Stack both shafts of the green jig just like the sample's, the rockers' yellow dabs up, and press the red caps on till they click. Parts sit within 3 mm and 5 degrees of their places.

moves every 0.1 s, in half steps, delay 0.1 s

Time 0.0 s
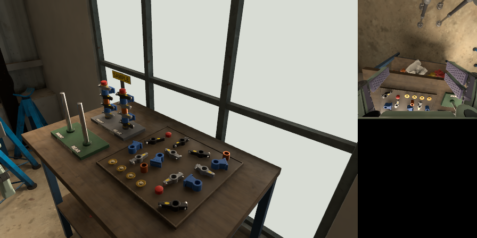C528 R405589348500600500416500554120e352569409

hold
B501499501
B504495502
B508489504
B512484506
B515479507
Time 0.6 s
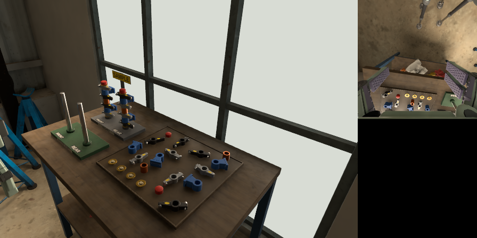C528 R407589349500600500416500553120e354569410

B519474509
B522470511
B525467513
B528464514
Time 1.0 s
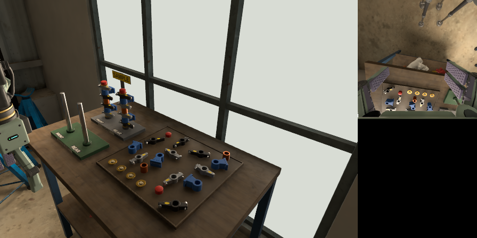C528 R421589353500600500414500551120e367569413

B530461515
B531459515
B532458516
B533457516
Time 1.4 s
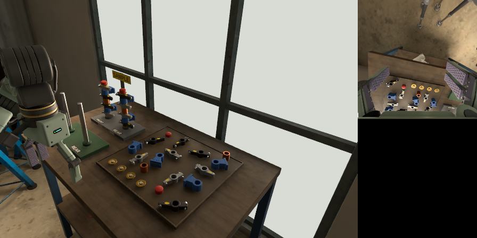C528 R436590360500600500412500547120e379569416

B533457517
B532457516
B531459515
B530460515
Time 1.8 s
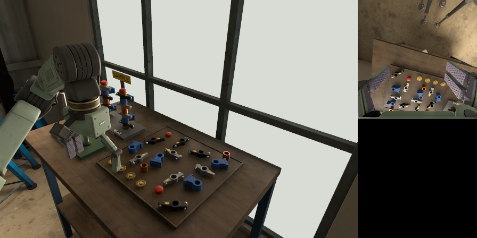C528 R457589369500600500410500543120e399569424

B528463514
B526467513
B522471511
B519474510
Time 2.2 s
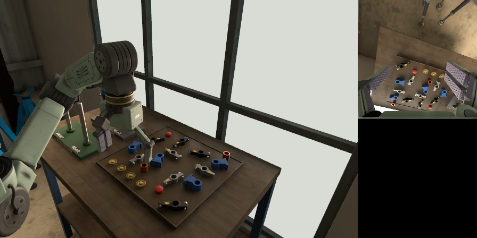C528 R473589377500600500408500539120e412569429

B516478508
B513483506
B509489504
B504495502
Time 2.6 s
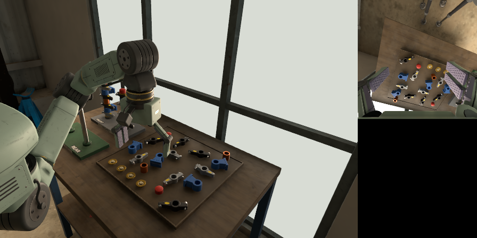C528 R482589382500600500407500537120e418569432

hold
hold
hold
hold
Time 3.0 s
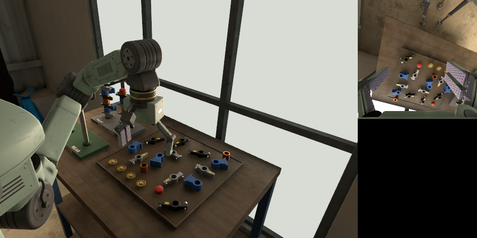C528 R482589383500600500407500537120e419569432

R499504506500500500460
R498512514500500500460
R493528527500500500460e475516509
R487544540498498502460e447514509
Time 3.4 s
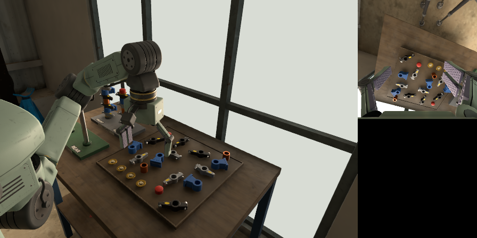C528 R482592385500600500407500537105e416571433

R476564551487488508460e433530515
R473576558473476513460e423536514
R473582560460466517460e423546512
R475582558452460518500e424548508
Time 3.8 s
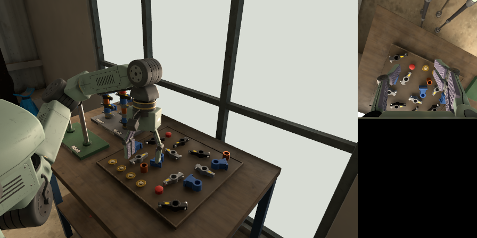C528 R477608397492598482403496522069e401578436

R477584555447458515500e431564509
R479582555447460511500e439584510
R482578553452464506500
R486572548460470503500
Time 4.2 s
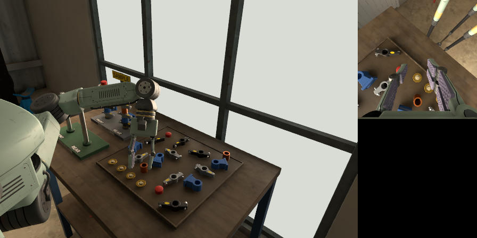C528 R473624408494585447400491498047e390590438

R492550531478482501500
R496528519492492501500
R499512508
hold
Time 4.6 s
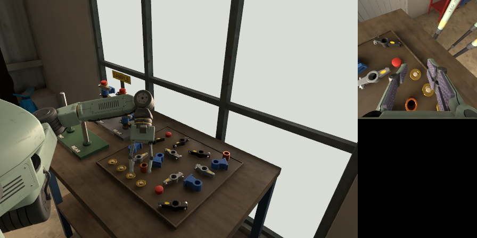C528 R471633414500575434401489487047e384604438

hold
hold
hold
R500522500
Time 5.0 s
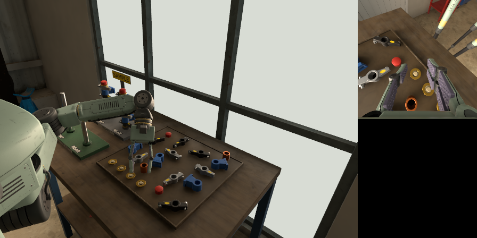C528 R471633414500576435401489488047e384604438

R500544500
R500552502
R500544502500500498500
R500534500
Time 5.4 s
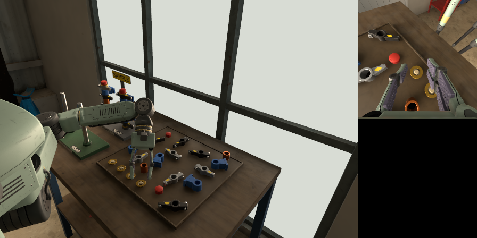C528 R471642414500576435401489488047e383610438

R500524500
R500512500
hold
hold
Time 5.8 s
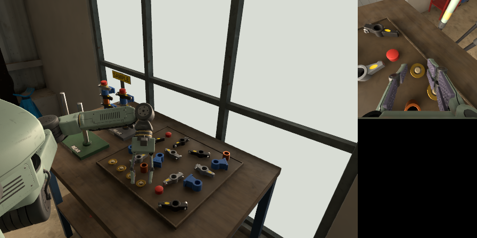C528 R471646414500576435401490488047e383612438

R500500500500500500477
hold
hold
hold
hold
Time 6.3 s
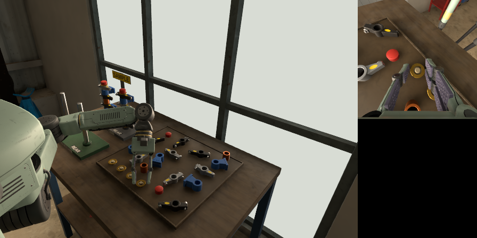C528 R471646414500576435401490488034e383612438

hold
hold
hold
hold
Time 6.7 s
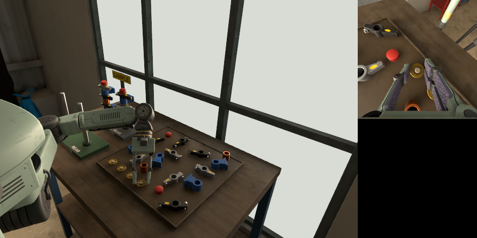C528 R471646414500576435401490488034e383612438

hold
R498492500e502486502
R498480502
R493456507
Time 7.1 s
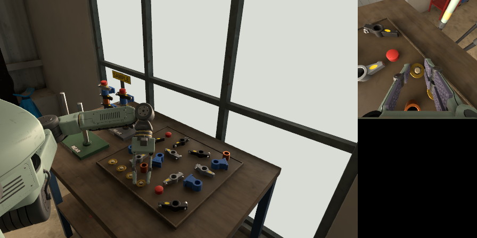C528 R471645414500576435401490488033e383609438

R486436514500498500500
R469414528500486500500
R453402544500468502500
R441402556500448500500e409448453
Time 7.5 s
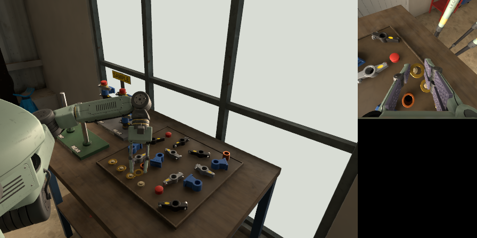C528 R466629419505576435403490480033e376601435

R437414556498434500500
R431420563498426500500
R431428563500428500500
R428432566500426500500e417458418
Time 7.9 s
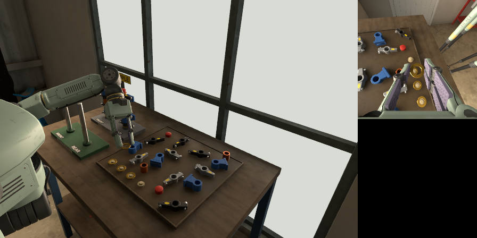C528 R452611432535576445423489437033e355592421

R424434568500424500500
R420440569500426500500
R420446569500428500500
R416452569500428500500e455462415
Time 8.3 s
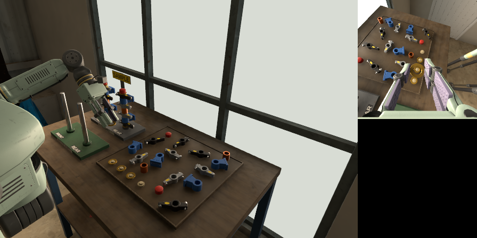C528 R438599445557576468462489408033e343586407

R412456570500426500500
R406464572500426500500
R404474571500430500500
R405492564500442500500
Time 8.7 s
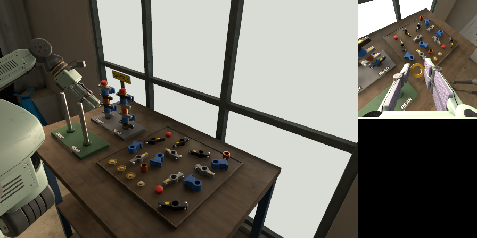C528 R417588462565576506522489403033e333577386

R412504555502458500500e489490459
R438510538502478502500
R466508520500492502500
R487504508
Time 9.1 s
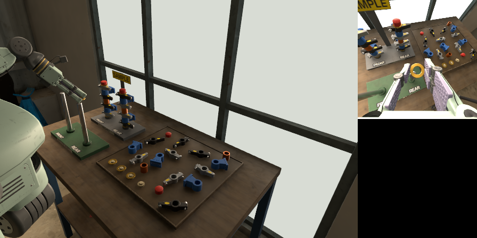C528 R401589472561576523546489412033e332576381

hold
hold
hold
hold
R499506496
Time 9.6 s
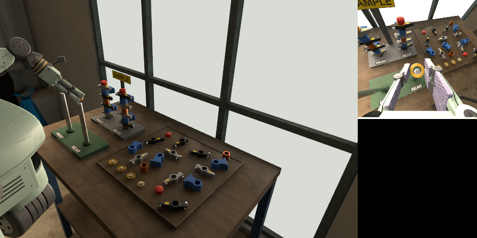C528 R400589473561576523546489412033e332577381

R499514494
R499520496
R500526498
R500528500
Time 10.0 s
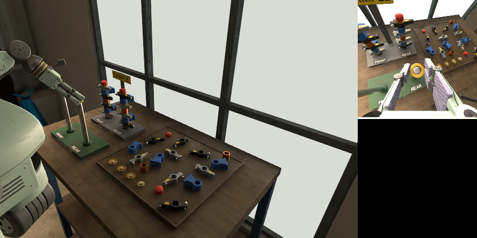C528 R400593472561576523546489412033e330579380

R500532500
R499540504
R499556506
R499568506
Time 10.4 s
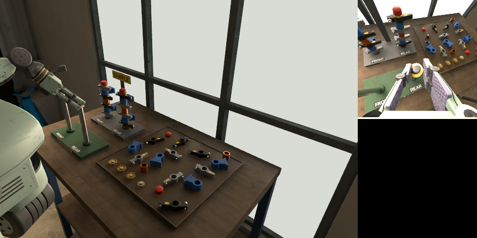C528 R400599471562575523546489412027e329583379

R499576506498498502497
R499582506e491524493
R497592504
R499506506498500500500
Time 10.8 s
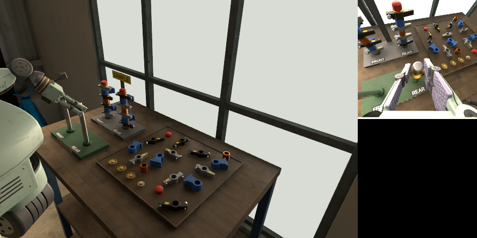C528 R400605472563572529547495412031e326587376

R503504508494500501500
hold
hold
hold
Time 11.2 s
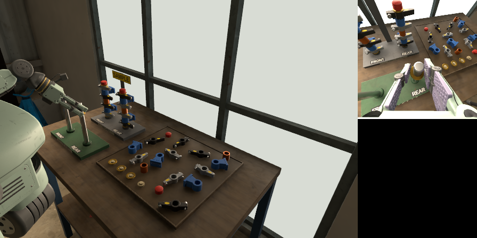C528 R401605472563573527547492412031e327587377

R496500502
hold
R496498502502502502500
R498496502501502504500
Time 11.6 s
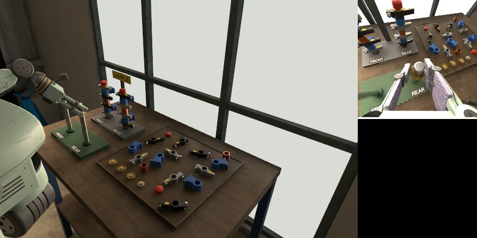C528 R401605472563573526546491412031e327587377

R499494504497502506500
R499492504495502507500
R499490504495504507500
R499490504497504504500
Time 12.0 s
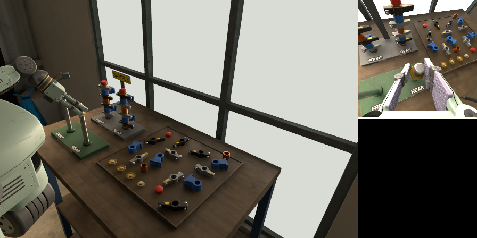C528 R401605473560577521545489411031e329584381

R499488504497502504500
R499488504497502504500
hold
hold
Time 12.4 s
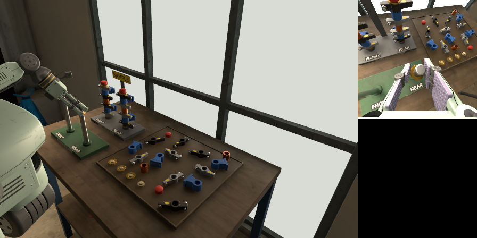C528 R401605473559579516544486411031e331582383

hold
R496494502504500499506
R496498502504500499508
R496500502502500500500
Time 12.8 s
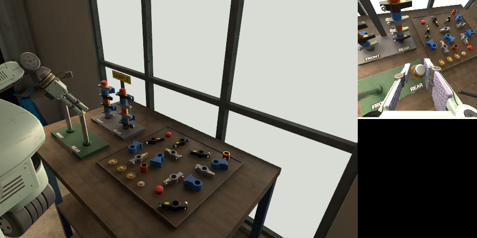C528 R401605473559579516543486411031e330582383

R496504502500502498500
R497506504498504498500
hold
R496510502500500500500
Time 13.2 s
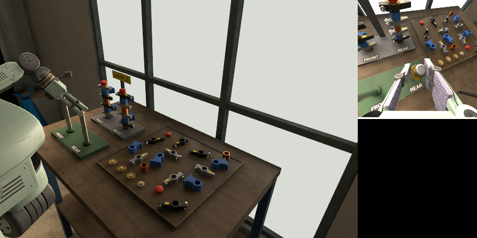C528 R401605473561578514541484410031e330583385

R496512502
R496516502502500500500
R496516502
R499516504502498502500
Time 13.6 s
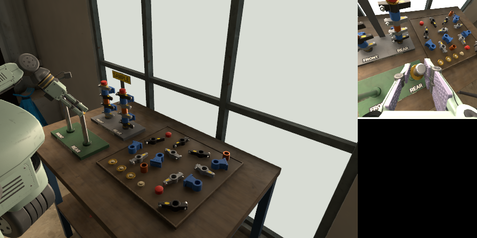C528 R401606473562577514541484410032e330584384

R499512504502498502500
hold
hold
hold
R496506502508494503500
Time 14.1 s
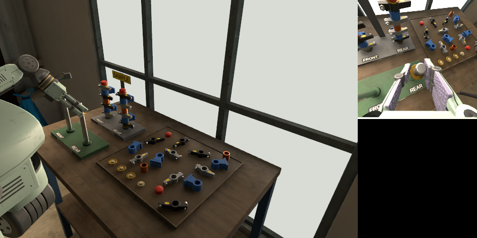C528 R401606473562577515541484410031e330584384

R496502501517488504500e489490463
R496500501521486505500
R496500501521484507514
R496500501521482507500
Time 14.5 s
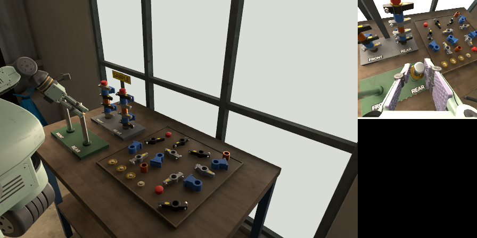C528 R401606472559576528548494413032e327583376

R496502501521482505500
R498502498521484505494
R499500496519486504500
R502500498512490502500
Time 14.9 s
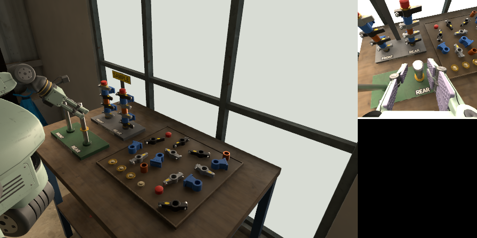C528 R400606472552574544558507419044e326581368

R502500498508492503500
hold
hold
hold
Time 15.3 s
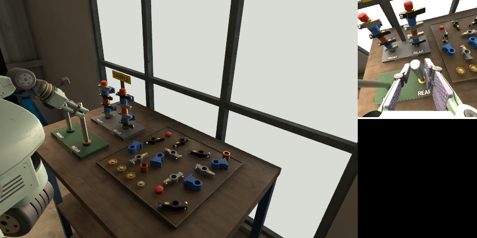C528 R401606472547571552562514423033e326579364

R496494499
R491484495
R478474483
R465468464
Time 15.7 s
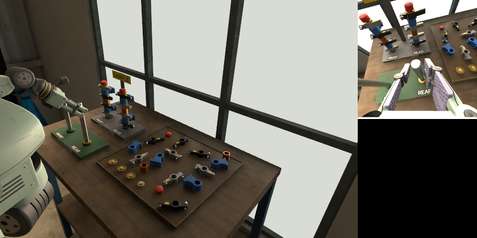C528 R399604471548571552562514423033e326579362

R471472429500508500500
R491486398500518500500e487538427
R530506387498538498500e486552455
R569522388496558499540
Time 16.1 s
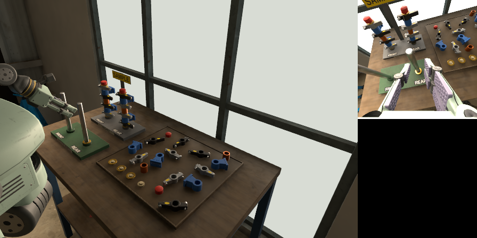C528 R395599454552571548556515418033e323586349

R594534397494572501540
R603538406494576501540
R612538413492578501540e501536601
R613538419492578501540e511524618
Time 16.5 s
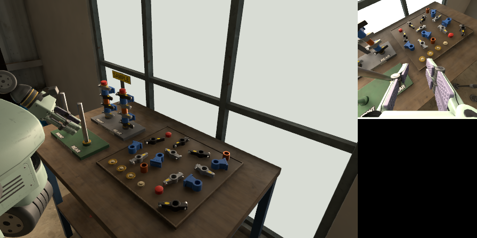C528 R414606433568572515509512401050e321597362

R617540423494580503540e526514638
R618540427496580502540e543506652
R616540431496576502537e565502659
R616538433494576503500e588498666
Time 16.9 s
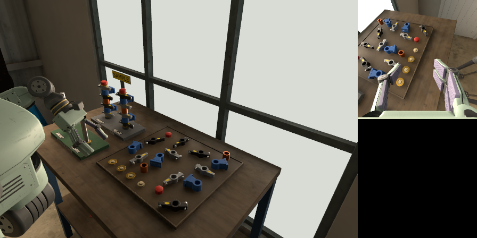C528 R439614417562574473453508412085e330599393

R615538437497576504500e616494667
R617538441499576504500e643496661
R618540443499574504500e669494644
R618540445499572504500
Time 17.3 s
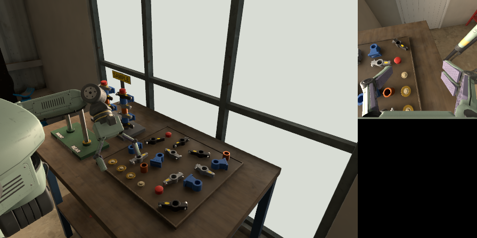C528 R464622404535574443413503451109e361598427

R618538447501570504500
R618538449502564504500
R607536456502546502500
R589530467500526500500e631506514
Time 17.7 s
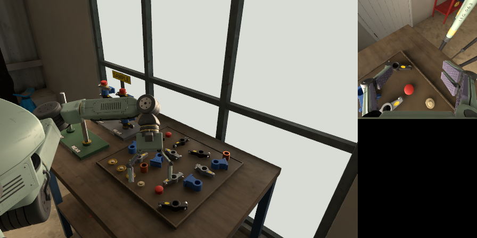C528 R488631392500575433400500499109e403599442

R560522480502512500500e575500503
R533514492
hold
R504500501500498498500
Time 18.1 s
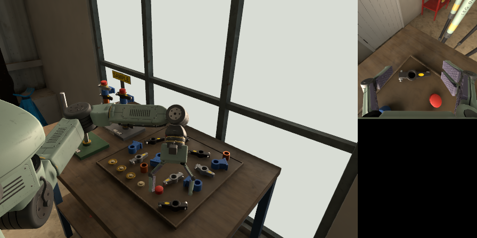C528 R500635388494575434400499508109e415600442

hold
hold
hold
R500520502500498500500
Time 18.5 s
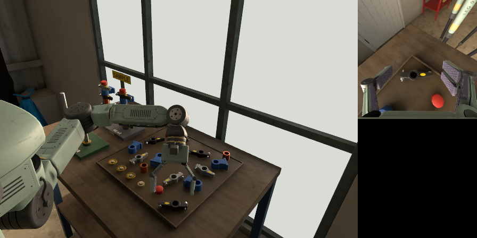C528 R500635388495575434400500508109e414600442

R502542502
R502548502
R502542502500498500500
R500532500
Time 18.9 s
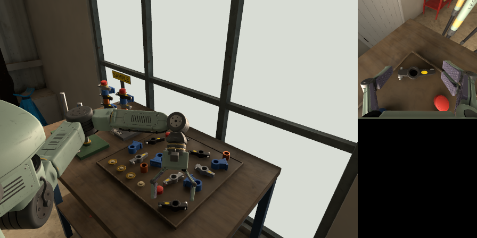C528 R500644388495575434400500507109e414605442

R500524500
hold
hold
R500500500
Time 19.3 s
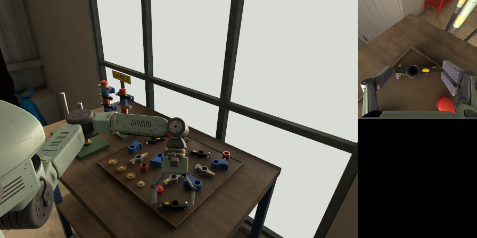C528 R500647388495575434400500506109e414606442

R500500500500500500482
hold
hold
hold
hold
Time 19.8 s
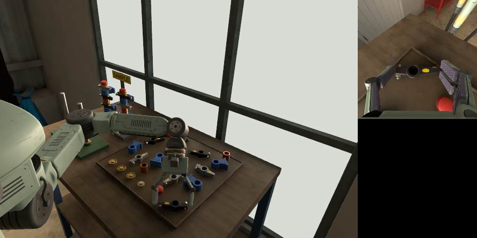C528 R500647388495575434400500506098e414606442

hold
hold
R500500500500500500494
hold
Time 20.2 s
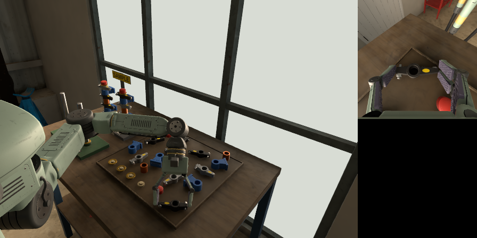C528 R500647388496575434400500506096e414606442

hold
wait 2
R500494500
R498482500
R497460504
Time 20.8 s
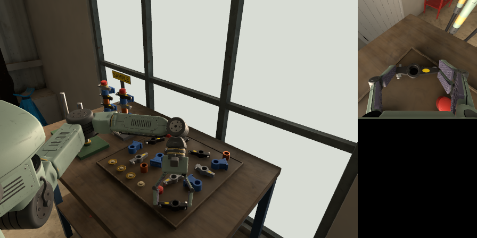C528 R500645388496575434400500506096e414606442

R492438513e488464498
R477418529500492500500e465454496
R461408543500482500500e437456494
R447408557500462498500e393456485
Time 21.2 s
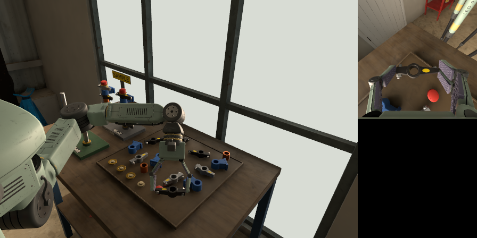C528 R497632393499575434400500502096e410600442

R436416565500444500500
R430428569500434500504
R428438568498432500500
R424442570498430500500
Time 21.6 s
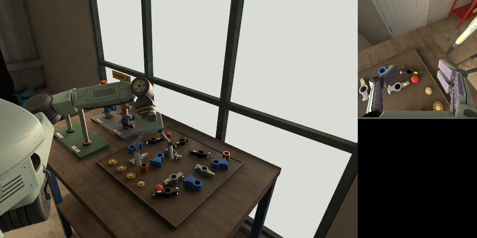C528 R481613409530575442411501454090e376589433

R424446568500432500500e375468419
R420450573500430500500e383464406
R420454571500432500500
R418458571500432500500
